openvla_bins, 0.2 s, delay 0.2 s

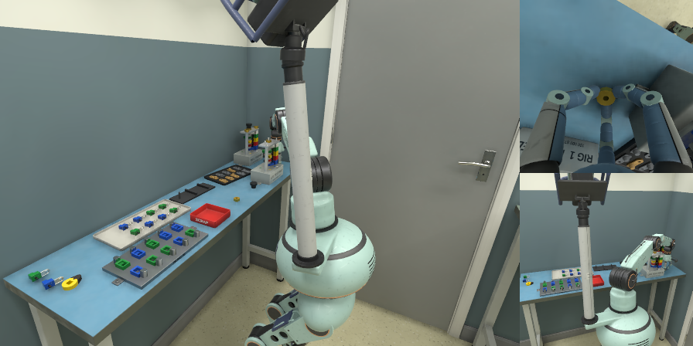R 86 -38 1713, -2 93 36, -57 28 -77, 21, tips 0 -19 145, 15 10 145, -16 9 145. Base. Camera 597, 3 -93 -36

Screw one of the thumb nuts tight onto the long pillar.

128 115 123 128 126 127 11 128 126 130 131 129 130 125 130 131 128 128 128
